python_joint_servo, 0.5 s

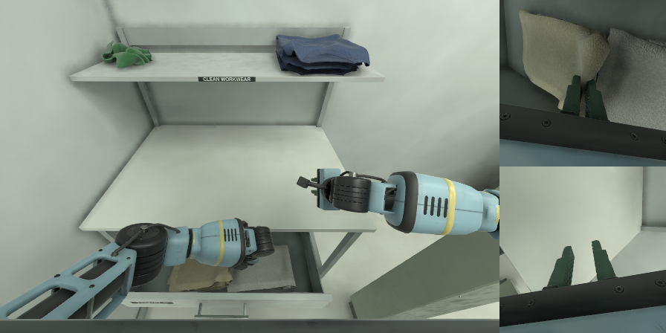R joints 91 51 -96 119 28 -68 -6, 531 -218 960, 71 1 -70, 70 -1 71, 28. L joints 68 2 -102 69 50 -100 79, 380 81 715, 2 55 -83, 1 -83 -55, 9. Torso joints 487. Base. Head 0 43. Camera 137 0 1415, 73 0 -68, 0 -100 0
right.servo_j([1.583, 0.897, -1.673, 2.086, 0.486, -1.189, -0.108])
right.gripper.move(0.028)
left.servo_j([1.187, 0.027, -1.783, 1.199, 0.866, -1.739, 1.380])
left.gripper.move(0.009)
torso.move(0.487)
base.move(0.000, 0.000, 0.000)
head.move(0.000, 0.749)

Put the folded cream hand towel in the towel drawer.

right.servo_j([1.582, 0.897, -1.673, 2.085, 0.486, -1.188, -0.108])
left.servo_j([1.183, -0.003, -1.786, 1.157, 0.870, -1.757, 1.374])
left.gripper.move(0.005)
